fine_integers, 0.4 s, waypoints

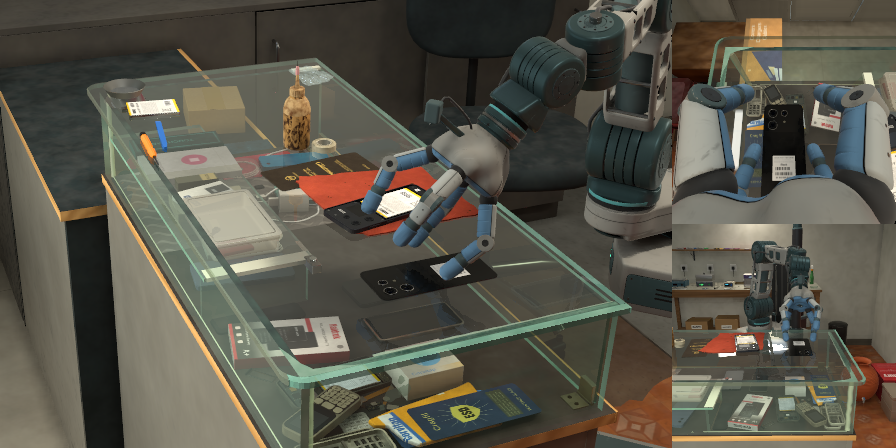R 381 579 64, 48 47 -75, 12 -87 -47, 107, tips 0 -63 157, 63 0 158, 0 63 158, -63 0 158. Camera 41 1778 717, 31 -83 -46, -93 -36 3
38112,57904,6397,-25429,78,-6906,10737,0,-6325,15742,6316,0,15763,0,6312,15763,-6316,0,15763

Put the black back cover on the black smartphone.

38221,58173,4307,-25415,57,-6897,10513,0,-6035,15742,6033,0,15763,0,6031,15763,-6033,0,15762
